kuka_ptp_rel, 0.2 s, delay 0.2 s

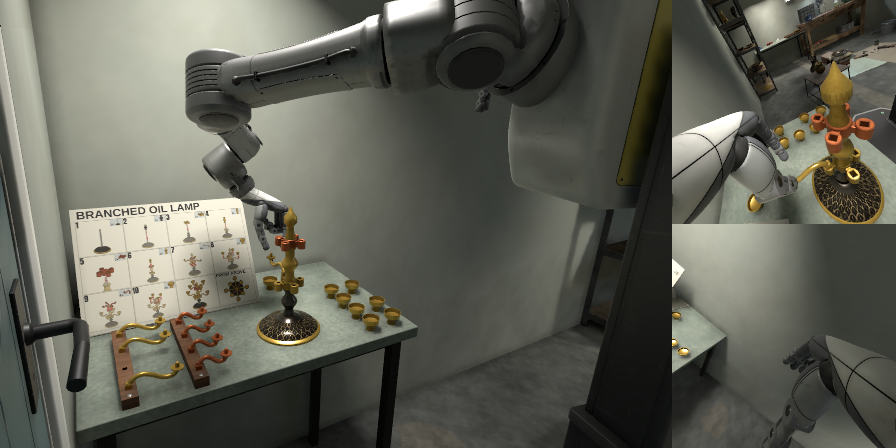R joints 76 71 -50 111 -103 80 -140, 585 -205 548, 0 -7 -100, 96 28 -2, 104, tips 9 -10 133, 25 112 135, 7 113 135, -11 113 131. L joints 52 65 -69 73 127 -64 -71, 588 403 193, -22 -5 -97, -24 97 0, 14, tips 15 -29 134, 17 -72 136, 7 -47 80, -11 -43 71. Torso joints 873. Base. Camera -397 569 543, 91 -30 -28, -30 -95 5

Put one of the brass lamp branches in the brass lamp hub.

L: PTP_REL {A1 -2.04, A2 0.19, A3 0.03, A4 1.54, A5 -0.46, A6 2.22, A7 -0.04}
L: GRIP(10.6)
L: SET_thumb({thumb_x 0.5, thumb_y -2.7, thumb_z -0.5})
L: SET_index({index_x 0.1, index_y 2.8, index_z -0.5})
